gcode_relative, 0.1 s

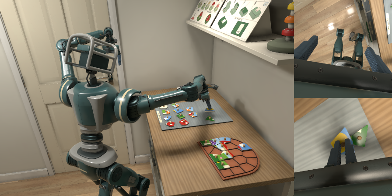R 570 -481 84, 12 -33 -94, -94 -35 1, 11. L 386 158 388, 0 0 -100, 0 -100 0, 110. Base. Camera -760 -851 834, 75 49 -44, 52 -85 -7

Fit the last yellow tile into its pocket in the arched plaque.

T1 G91 G1 X-16.6 Y-15.5 Z-0.1 A-0.1 B0.2 C3.0 S0.0
